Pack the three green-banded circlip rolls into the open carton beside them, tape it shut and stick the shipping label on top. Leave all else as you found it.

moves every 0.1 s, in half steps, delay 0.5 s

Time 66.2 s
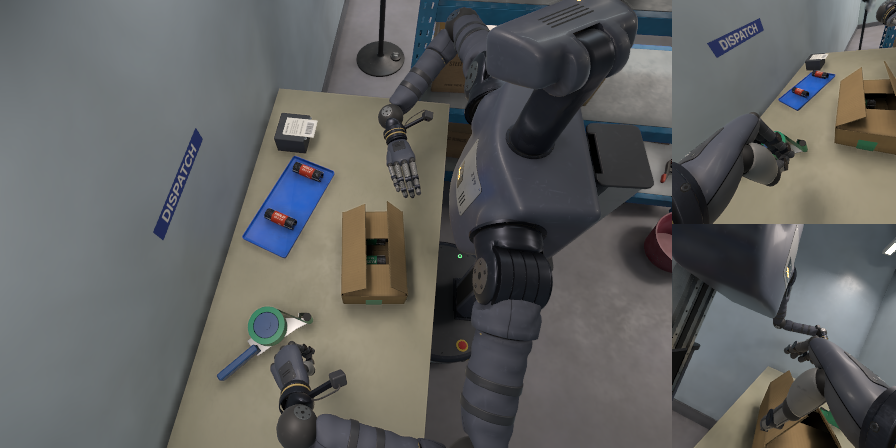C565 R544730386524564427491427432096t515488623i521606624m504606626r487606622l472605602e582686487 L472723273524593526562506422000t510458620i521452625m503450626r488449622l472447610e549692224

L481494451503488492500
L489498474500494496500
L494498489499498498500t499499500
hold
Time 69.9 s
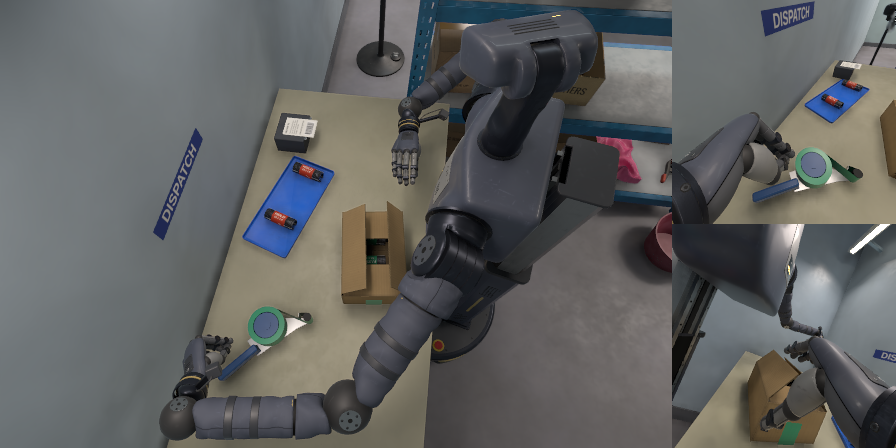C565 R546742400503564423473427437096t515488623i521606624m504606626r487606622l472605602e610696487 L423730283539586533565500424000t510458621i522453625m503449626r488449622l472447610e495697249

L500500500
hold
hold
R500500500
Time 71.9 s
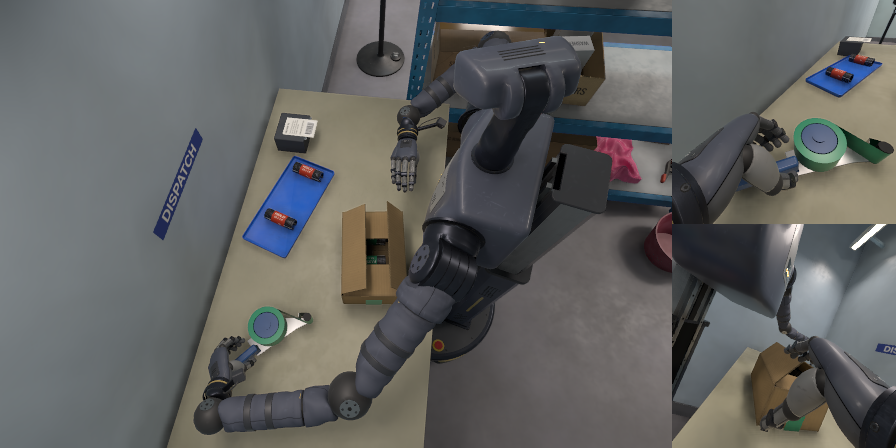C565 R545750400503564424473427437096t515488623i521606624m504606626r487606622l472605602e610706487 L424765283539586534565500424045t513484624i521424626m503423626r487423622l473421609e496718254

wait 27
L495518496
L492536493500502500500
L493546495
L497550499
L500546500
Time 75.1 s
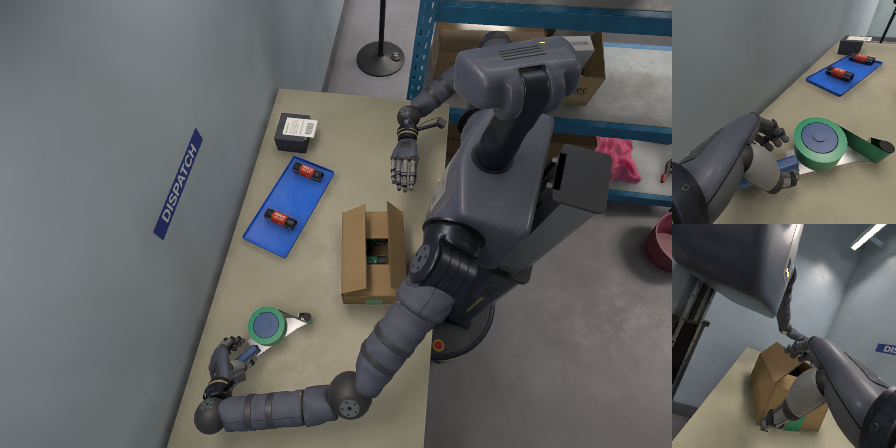C565 R546750400503564424473427437096t515488623i521606624m504606626r487606622l472605602e610706487 L424765283539586533565500424044t515483624i521424626m504423626r487423622l473421609e496718254

L500536500
L500524500
L500512500
hold
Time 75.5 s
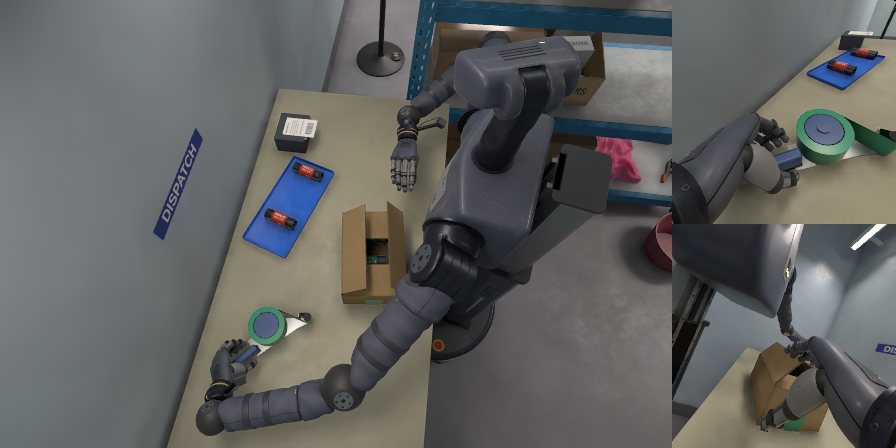C565 R545750400503564424473427437096t515488623i521606624m504606626r487606622l472605602e610706487 L423773282540586533564500423044t515483624i521424626m504423626r487423622l473421609e493719258

L500500500
hold
hold
Lt500495500i500507500m500506500r500505500l500505500
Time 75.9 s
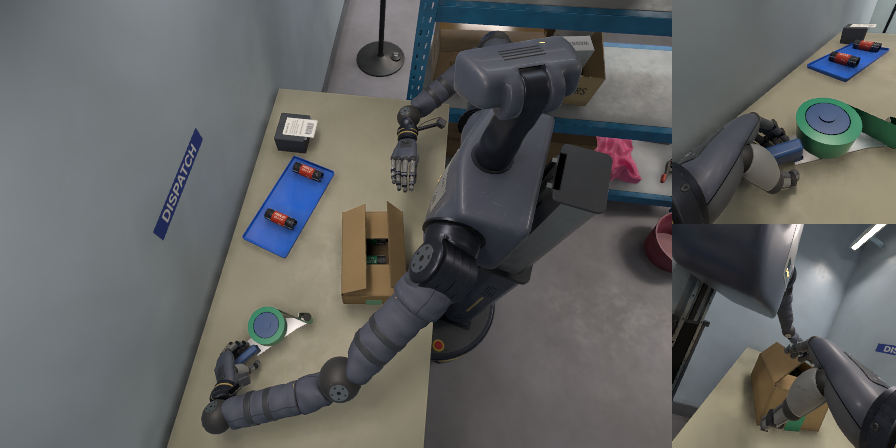C565 R545750400503564424473427437096t515488623i521606624m504606626r487606622l472605602e610706487 L423780282540586533564500423044t515483624i521424626m504423626r487423622l473421609e491721262

hold
Lt500495500i500507500m500506500r500505500l500505500
Lt500496500i500507500m500506500r500505500l500505500
Lt500496500i500507500m500506500r500505500l500505500
Lt500496500m500506500r500505500l500505500
Lt500495500i500501499m500506499r500505500l500505500
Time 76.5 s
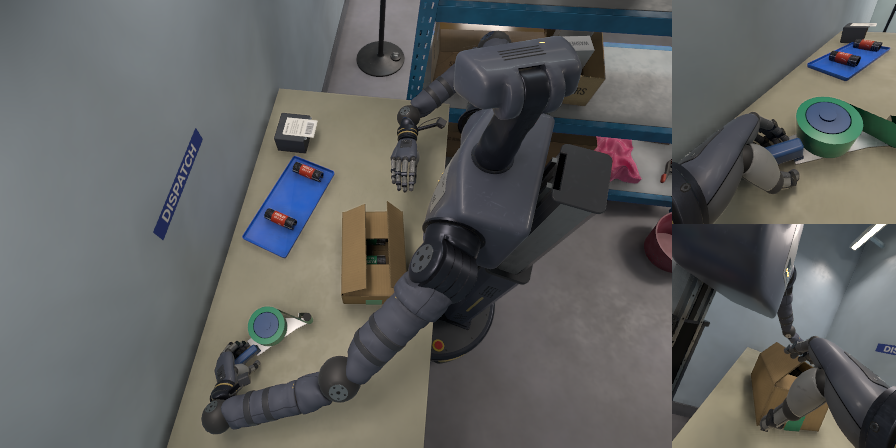C565 R545750400503564424473427437096t515488623i521606624m504606626r487606622l472605602e610706487 L423780282540586533564500423042t515482624i521425626m504424626r487424622l473422609e491721262

Lt500495500m500506499r500505500l500505500
Lt500495500m500506500r500505500l500505500
Lt500497499i499502500m500501500r500506500l500507500
Lt502482494i499510497m500504497
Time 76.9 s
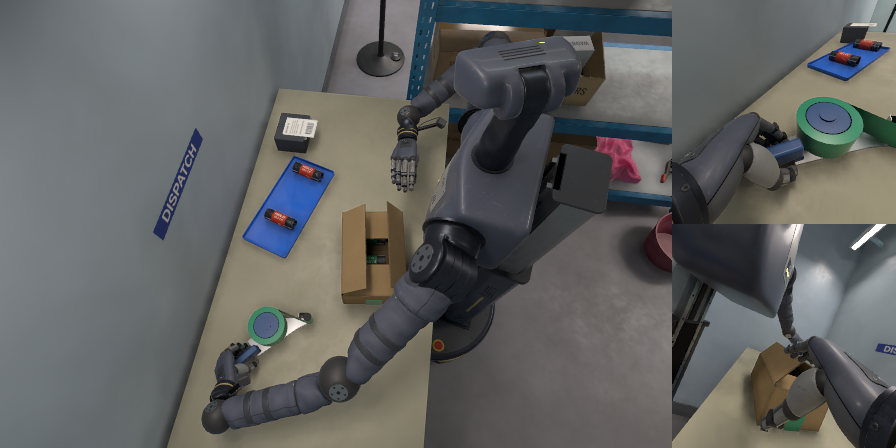C565 R545750400503564424473427437096t515488623i521606624m504606626r487606622l472605602e610706487 L423780282540586533564500423027t515476624i521434626m504433626r487431622l472429609e491721262

Lt503469487i499517494m500507495
L500494500t504463483i499518493m500510495r501506498l501502499
L500480500l501503499
L500460500i500520493m500511496r501506498
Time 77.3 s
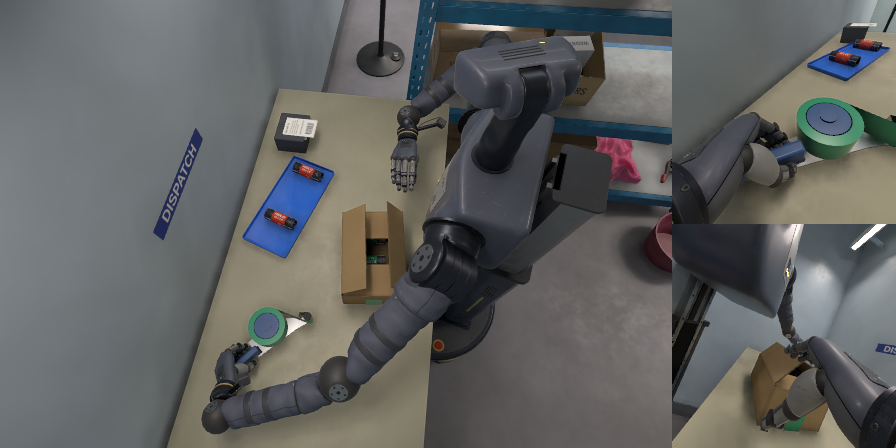C565 R546750400503564424473427437096t515488623i521606624m504606626r487606622l472605602e610706487 L423780282540586533564500423020t515472625i521435625m504438626r487438622l472435609e491721262

L500442500i500520492l500501500
L500430500i499522491
L498414501t500467485i499524490m501512495e510470468
L502402504503500501500e511466465
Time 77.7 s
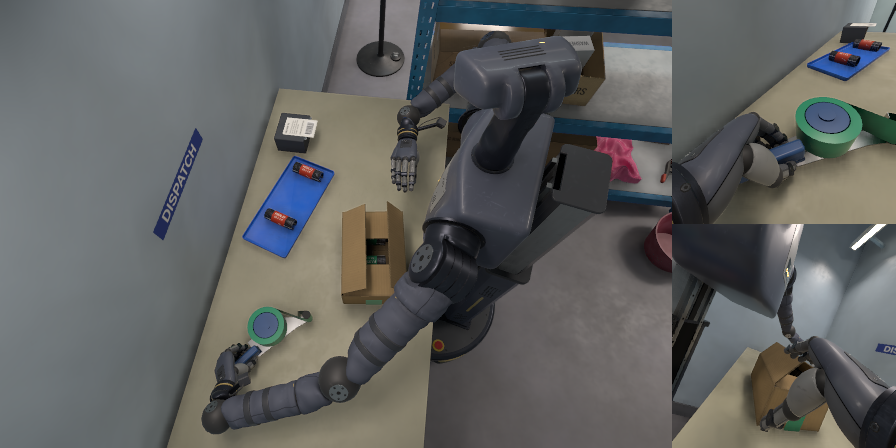C565 R545750400503564424473427437096t515488623i521606624m504606626r487606622l472605602e610706487 L423780282540586533564500423016t516469624i520438625m504438625r487440622l472440609e491721262

L504398512504502507500e516470467
R503500501 L508402523505502513500e524476467
L514410540507504521500e533484467
L516422553509506529500t500466484m501511495r500501500l500501500e538492469
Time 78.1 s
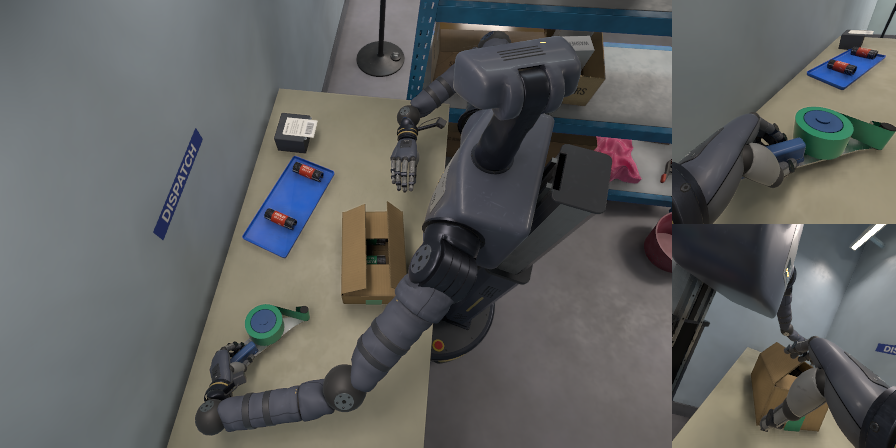C565 R545750400503564424473427437096t515488623i521606624m504606626r487606622l472605602e610706487 L422769282539586532564500423015t518467623i519436626m503439625r488444621l473442609e494719257

L517432559509508534500e537500476
L519438558510508536500e534506482
L519440558511506535500e530512489
L520442560510506533500
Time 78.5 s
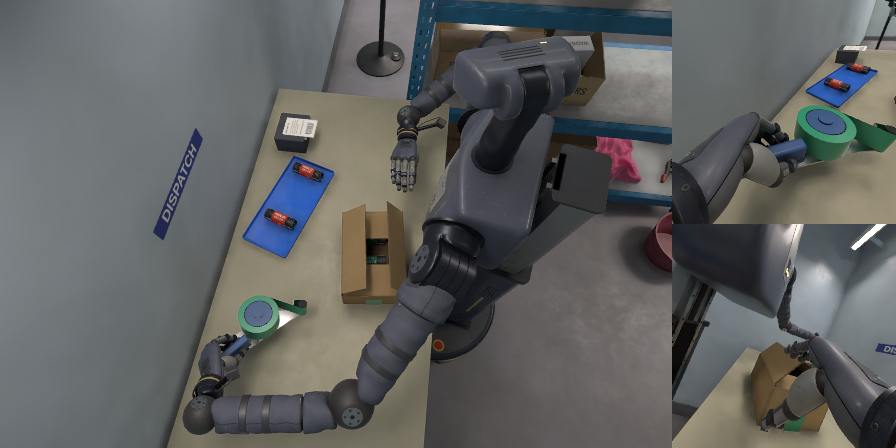C565 R545750400503564424473427437096t515488623i521606624m504606626r487606622l472605602e610706487 L423749285534588532563504423015t518468624i523437626m504439625r488445621l473442609e498712249

L518442561509508534500
L517442559509508534500
L517442559510506536500
L519444558510506536500
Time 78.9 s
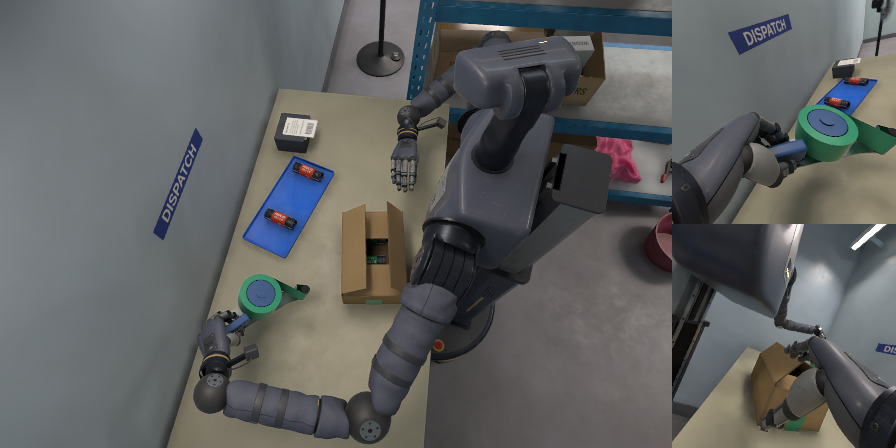C565 R546750400503564424473427437096t515488623i521606624m504606626r487606622l472605602e610706487 L426734297513593535555522420015t517469624i524438626m504439625r488444621l473443609e506711243

L519444558509508534500
L518442556509508534500t503464483i496519491m500511496
L517444559509508534500
L517444559510508536500
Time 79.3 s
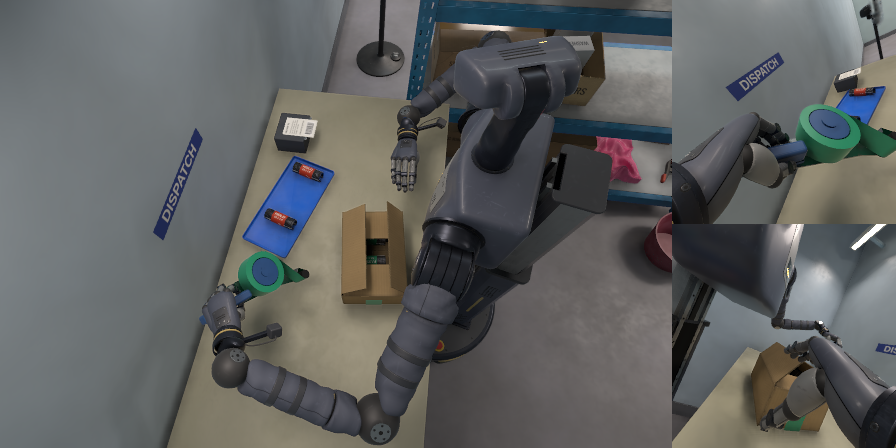C565 R546750400503564424473427437096t515488623i521606624m504606626r487606622l472605602e610706487 L429721310490591540543540419015t515470624i524439625m505439625r488444621l473443609e510715243

L517446559510508536500
L518444556509506534500e484510517
L518446556509506534500e481506516
L515452551509506531500
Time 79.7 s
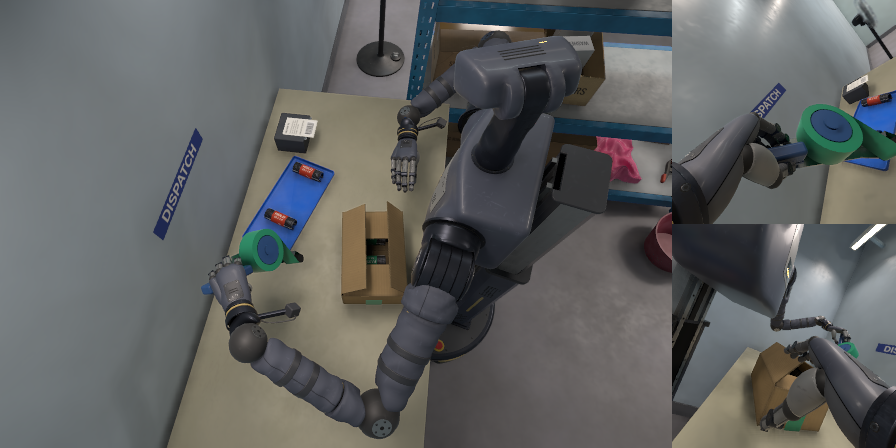C565 R546750400503564424473427437096t515488623i521606624m504606626r487606622l472605602e610706487 L432709323468583545525553419015t514470624i522440625m505439625r488444621l473443609e510720246

L511464539508506523500
L507474526506504515500
L505484513504502507500
Lt507464483i501518492r500503499
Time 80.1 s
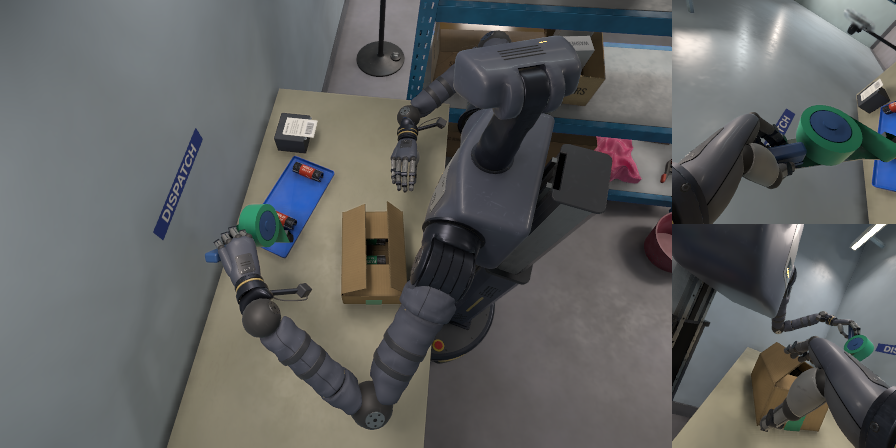C565 R546750400503564424473427437096t515488623i521606624m504606626r487606622l472605602e610706487 L434697336450570551505561421015t513470624i519440625m504439625r488444621l472442609e506722250

L503498501503500501500
L502498499
hold
Lr500501499
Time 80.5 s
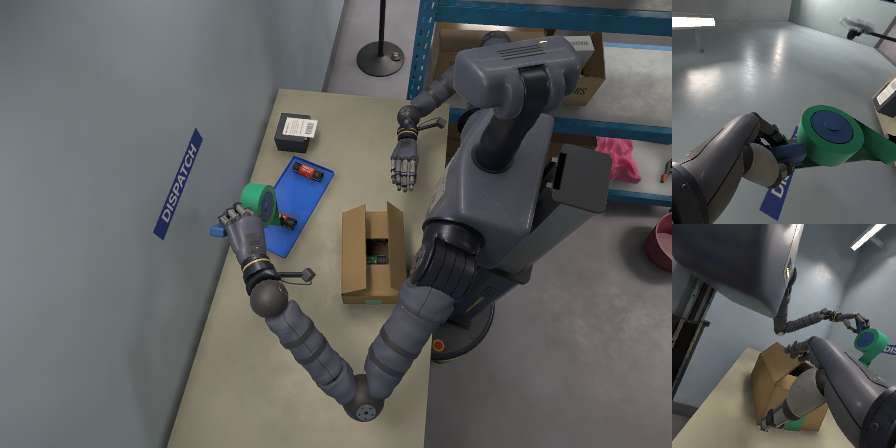C565 R546750400503564423473427437096t515488623i521606624m504606626r487606622l472605602e610706487 L436688345440558556490564424015t513470624i519440625m504439625r488443621l472442609e502723253

hold
hold
hold
hold
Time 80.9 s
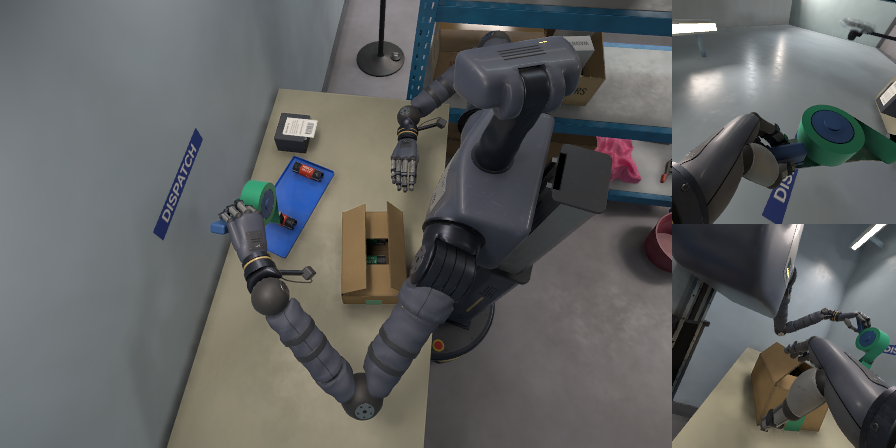C565 R546750400503564424473427437096t515488623i521606624m504606626r487606622l472605602e610706487 L436688346439556556489564424015t513470624i522440625m504439625r487444621l472442609e502724254

Lt508463483r500502499l499502500
hold
hold
Li498519492l500499500
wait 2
Ll500502499
hold
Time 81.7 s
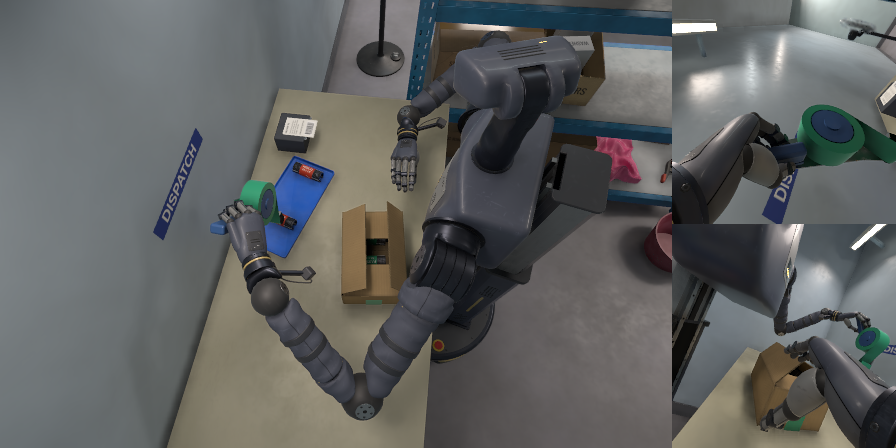C565 R546750400503564424473427437096t515488623i521606624m504606626r487606622l472605602e610706487 L436688346439556556489564424015t514470624i522440625m504439625r487444621l472442609e502724254

hold
hold
hold
hold
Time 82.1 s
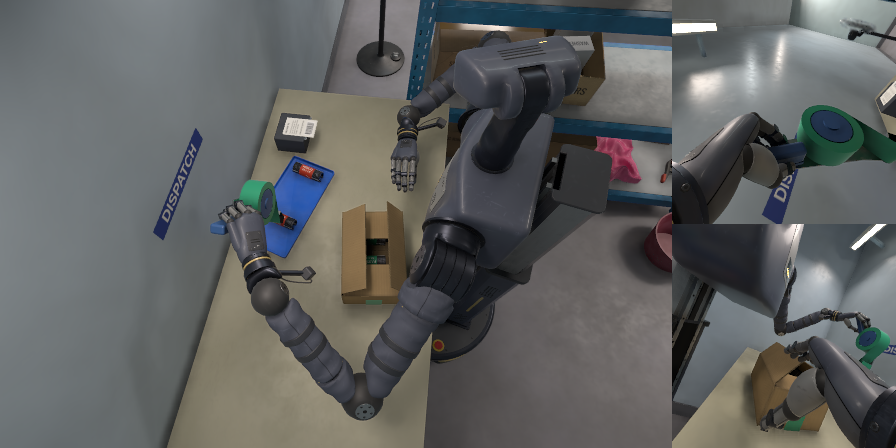C565 R546750400503564424473427437096t515488623i521606624m504606626r487606622l472605602e610706487 L436688346439556556489564424016t514470624i520439625m504438625r487444621l472441609e502724254

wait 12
Lt509464483r501501500
hold
hold
hold
hold
hold
hold
hold
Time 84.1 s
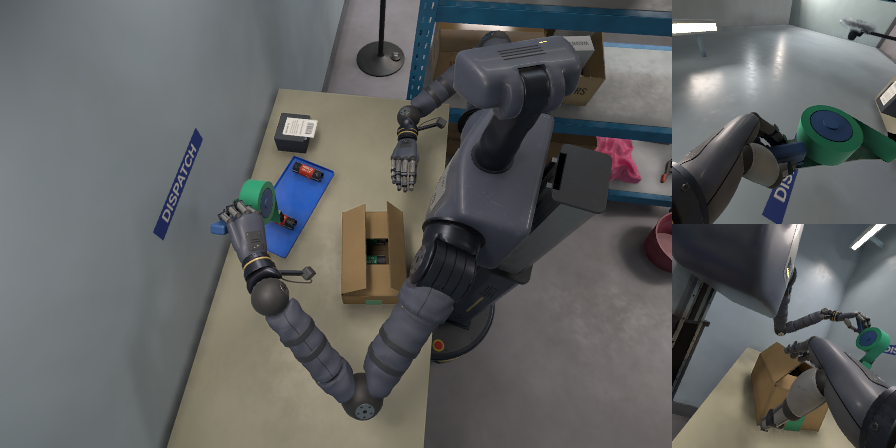C565 R546750400503564424473427437096t515488623i521606624m504606626r487606622l472605602e610706487 L436688346439556556489564424015t515470624i520439625m504439625r488443621l472443608e502724254

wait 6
B497500502
B488500507
B475500515
B463499523
B454499530
Lt507465484i500520491l501501500 B446498533
L504496498 B440498536
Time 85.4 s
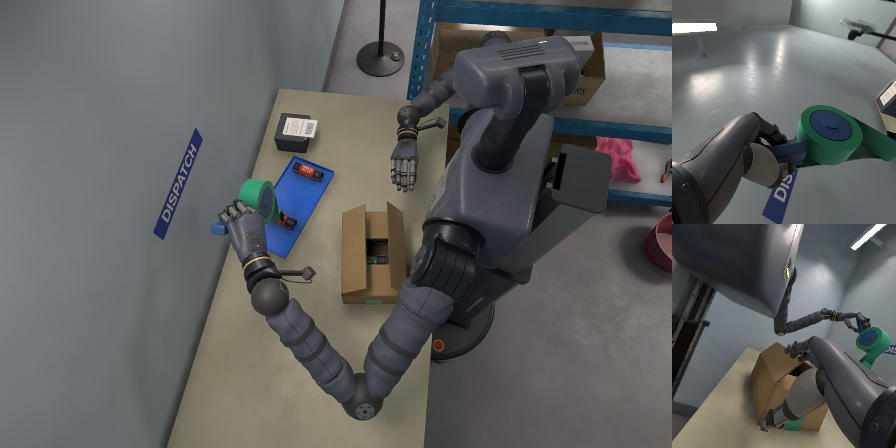C565 R546750400504564423473427437096t515488623i521606624m504606626r487606622l472605602e610706487 L437688346439556556489564424015t515470624i520439625m504438625r488443621l472443608e503724253

B437498537
B436498537
B438498537
R500500500 B442498536
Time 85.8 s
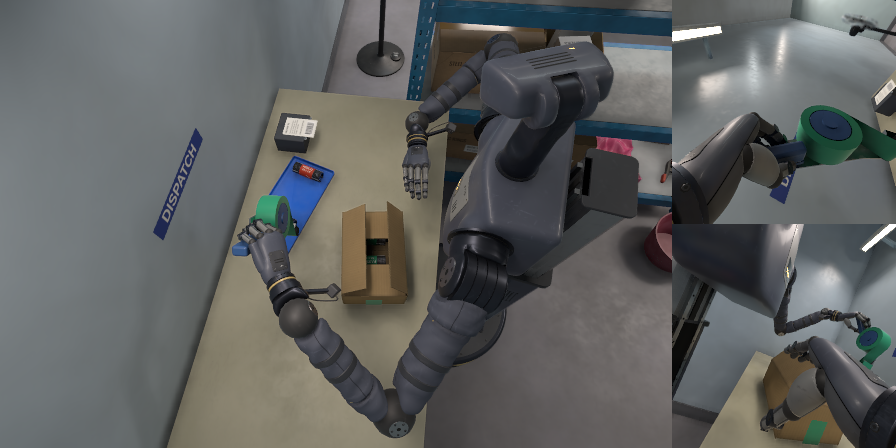C565 R557750392508564424477427436096t515488623i521606624m504606626r487606622l472605602e615706483 L451688331436556552494564424015t515469624i520439625m504438625r488443621l472443608e523724243

B448498531
B456499526
B466499519
B477499513
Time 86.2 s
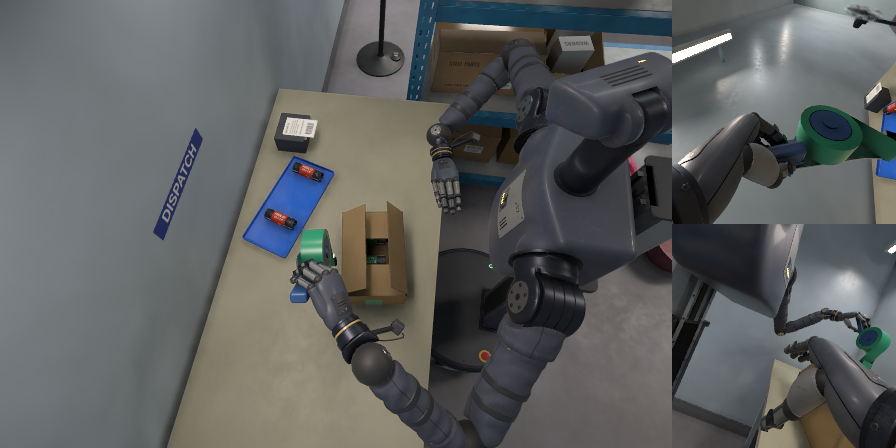C565 R578750380517564425485427434096t515488623i521606624m504606626r487606622l472605602e626706477 L480688307431556545503564424015t515470624i520439625m504438625r488443621l472443609e561724228

L493502504 B490499506
L493502504
hold
hold
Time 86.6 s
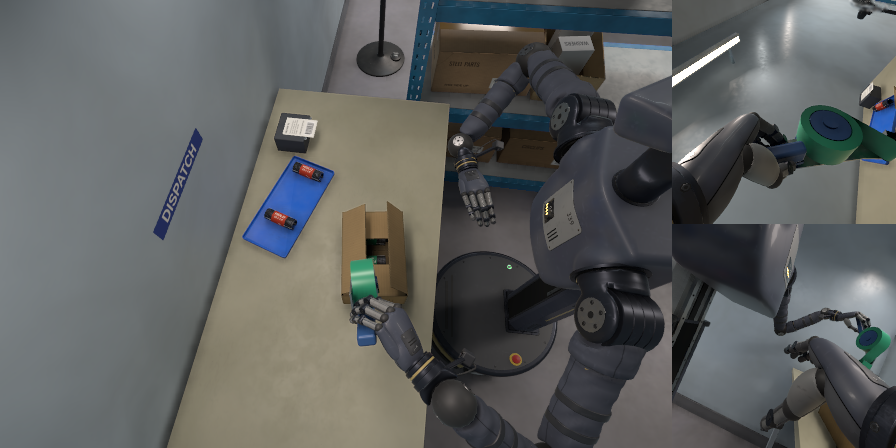C565 R598750371524564427491427432096t515488623i521606624m504606626r487606622l472605602e636706473 L508687289426556538510564424015t515470624i520439625m504438625r488443621l472443609e596724219

hold
R504498500
hold
hold
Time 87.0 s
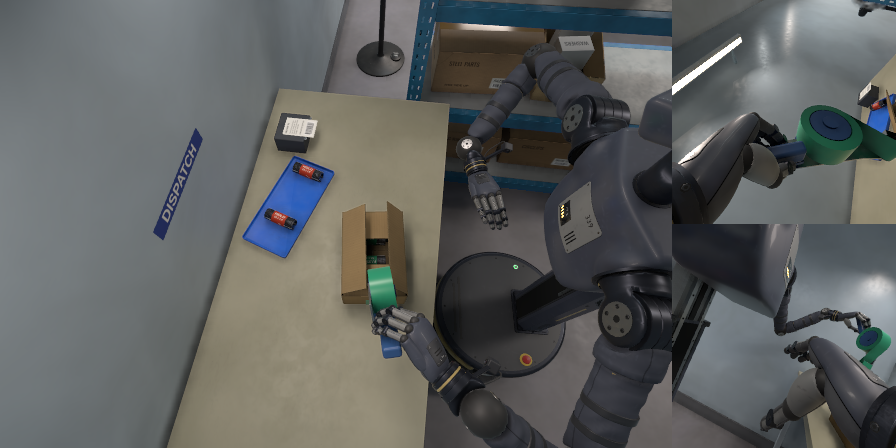C565 R603750369526564428493427432096t515488623i521606624m504606626r487606622l472605602e638706472 L515688286425556536512564424015t515470624i520439625m504438625r488443621l472443609e604724217

hold
hold
B500500500
hold
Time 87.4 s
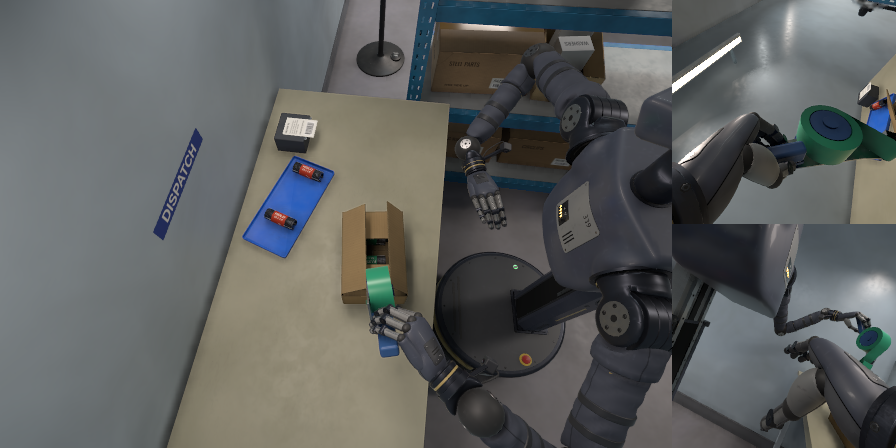C565 R603750370526564428493427432096t515488623i521606624m504606626r487606622l472605602e638706472 L514688286425556536512564424015t515470624i520439625m504438625r488443621l472443609e604724217

hold
hold
hold
hold
